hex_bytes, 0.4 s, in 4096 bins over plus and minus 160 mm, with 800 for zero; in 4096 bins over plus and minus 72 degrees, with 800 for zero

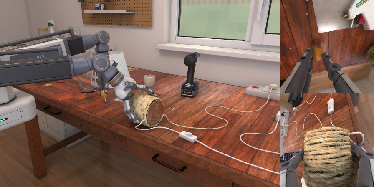R 19 353 835, 68 73 5, -56 56 -61, 110, tips 0 -63 146, 12 64 147, -12 65 148. L -162 352 1053, 9 97 -22, 72 -22 -66, 21, tips 0 -6 150, 12 -46 157, -12 -44 157. Camera 422, 0 33 94, 100 0 0

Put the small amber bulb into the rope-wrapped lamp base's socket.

8008008008008008003F08008008008008008008008008007C39377F871F7ED7EDF3580076B7518008C47D48008E27BD
